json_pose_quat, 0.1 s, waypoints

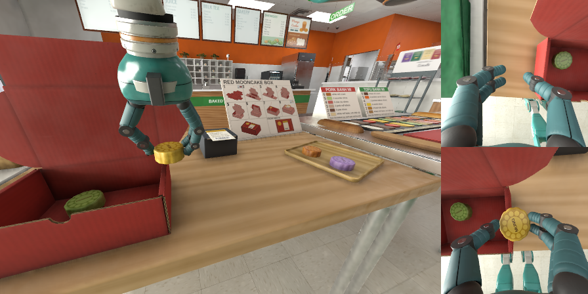R 464 -11 129, 34 1 -94, -1 -100 -1, 46, tips 0 -32 145, 12 30 146, -12 32 147. L 455 317 143, 31 0 -95, 1 -100 0, 29, tips 0 24 146, 12 -22 146, -12 -22 146. Base. Head -17 22. Camera 197 -28 228, 89 -27 -38, -30 -96 0
{"right": {"position": [0.464, -0.011, 0.129], "rotation": [0.004, -0.985, 0.005, -0.175], "gripper": 0.046, "thumb": [0.000, -0.032, 0.145], "index": [0.012, 0.030, 0.146], "middle": [-0.012, 0.032, 0.147]}, "left": {"position": [0.455, 0.317, 0.143], "rotation": [0.001, -0.988, -0.005, -0.157], "gripper": 0.029, "thumb": [0.000, 0.024, 0.146], "index": [0.012, -0.022, 0.146], "middle": [-0.012, -0.022, 0.146]}, "base": [0.000, 0.000, 0.000], "head": [-0.300, 0.385]}

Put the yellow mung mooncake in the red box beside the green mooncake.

{"right": {"position": [0.475, 0.074, 0.121], "rotation": [0.006, -0.985, 0.004, -0.175], "gripper": 0.032, "thumb": [0.000, -0.029, 0.145], "index": [0.012, 0.029, 0.147], "middle": [-0.012, 0.030, 0.147]}, "left": {"position": [0.455, 0.318, 0.143], "rotation": [0.000, -0.987, -0.010, -0.158], "thumb": [0.000, 0.023, 0.146]}, "head": [-0.306, 0.385]}
